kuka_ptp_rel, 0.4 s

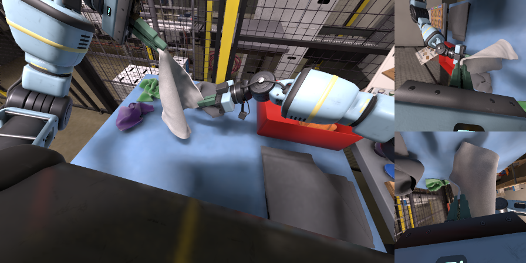R joints 114 20 -100 82 -39 31 -62, 553 96 160, 0 88 -48, -100 0 0, 3. L joints 95 39 -25 95 109 -101 -126, 505 194 360, 0 -78 -63, 6 62 -78, 2. Torso joints 405. Base. Head 14 54. Camera 184 18 500, 56 14 -81, 25 -97 0

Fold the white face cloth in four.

R: PTP_REL {A1 15.90, A2 3.26, A3 -11.56, A4 10.29, A5 -6.61, A6 -2.76, A7 13.78}
R: GRIP(0.2)
L: PTP_REL {A1 -0.88, A2 0.91, A3 0.23, A4 -0.74, A5 -0.53, A6 -1.47, A7 -5.18}
L: GRIP(1.0)
